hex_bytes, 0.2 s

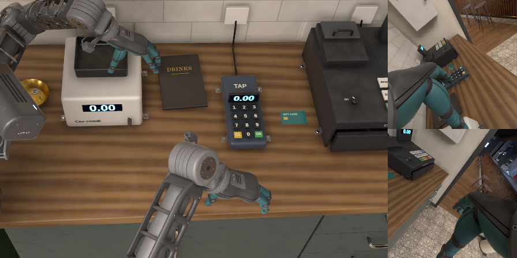R 158 1065 538, 0 100 0, 100 0 9, 96, tips 15 -12 123, 21 106 124, 4 106 125, -13 107 122. L -90 1111 940, 0 100 0, -100 0 -9, 96, tips 15 12 123, 21 -106 124, 4 -106 125, -12 -107 122. Base. Camera 2354, 5 83 56, 100 -6 0

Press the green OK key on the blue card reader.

800800800800800800000800800800800800800800800800800800800800800800800800800000800800800800800800800800800800800800A3D7F47FA
